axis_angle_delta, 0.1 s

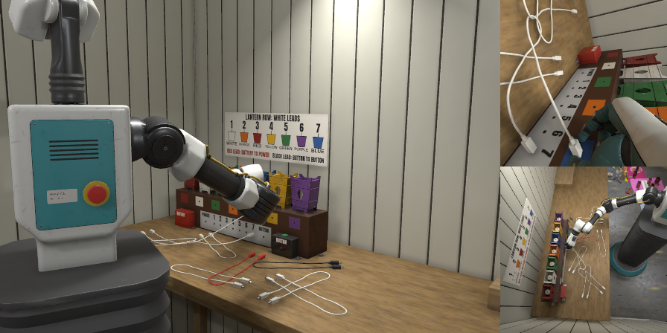R 505 -648 130, 27 -57 -78, 91 42 1, 10, tips 17 30 124, 17 66 126, 7 44 67, -10 41 58, -22 40 53. Base. Camera -941 58 530, 89 -44 -14, -44 -90 0

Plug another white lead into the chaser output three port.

position: -0.5 1.9 2.0; rotation: 0.53 -0.38 -0.76 0.9; gripper: 1.1; thumb: -0.1 -0.2 0.0; index: -0.1 0.0 0.0; middle: -0.1 0.0 0.6; ring: 0.0 0.0 0.4; little: 0.0 0.0 0.3
base: 0.0 0.0 0.0
